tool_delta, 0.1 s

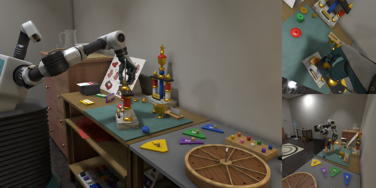R -84 286 1269, -21 93 -31, 80 34 50, 17, tips 15 31 124, 24 65 125, 6 62 125, -10 43 56, -22 42 51. Base. Camera 1210, 0 27 96, 100 0 0

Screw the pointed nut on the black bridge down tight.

R498500500504509525485t500511497i499493498m500497499r500500500l501499501 B500500500
